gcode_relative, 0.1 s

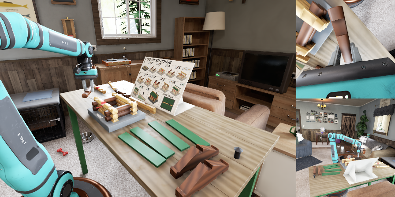R 369 286 118, -1 1 -100, -81 58 1, 28. Camera 77 -614 405, 59 72 -37, 77 -64 -2

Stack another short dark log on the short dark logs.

G91 G1 X4.1 Y-8.6 Z3.2 A0.1 B0.0 C-3.9 S25.2
